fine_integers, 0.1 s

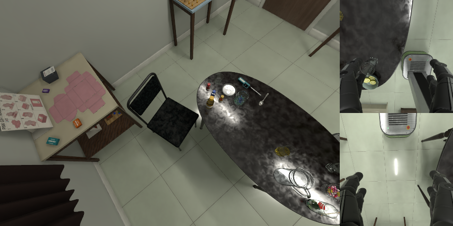R 460 -30 289, 0 0 -100, 0 100 0, 126, tips 18 -74 147, 18 74 147, -18 74 147, -18 -74 147. L 409 337 238, 0 0 -100, 0 -100 0, 126, tips 18 74 147, 18 -74 147, -18 -74 147, -18 74 147. Base. Camera 897 1207 1092, 34 -12 -93, -61 -78 -13
45987,-2977,28905,-1,-31387,10,12610,1842,-7383,14668,1842,7366,14673,-1842,7366,14673,-1842,-7365,14673,40912,33693,23819,-31415,-1,38,12610,1842,7400,14657,1842,-7408,14653,-1842,-7409,14653,-1842,7407,14654,0,0,0

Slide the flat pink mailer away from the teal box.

45918,-2886,28943,0,-31388,14,12610,1842,-7381,14669,1842,7362,14675,-1842,7362,14674,-1842,-7362,14674,40838,33774,23816,-31420,-2,38,12610,1842,7400,14657,1842,-7408,14653,-1842,-7409,14653,-1842,7408,14653,4103,-3784,-3
